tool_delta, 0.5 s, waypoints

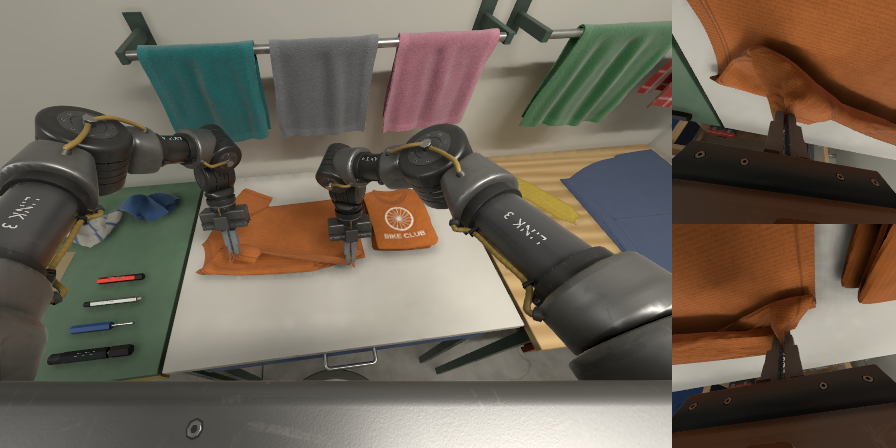R 40 656 354, 6 90 -43, 99 0 13, 4. L -280 628 363, 7 86 -51, 99 0 13, 4. Base. Head 0 54. Camera 1558, 0 81 58, 100 0 0

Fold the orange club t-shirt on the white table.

R480500518500500500497 L482500532500500500498 B500500500
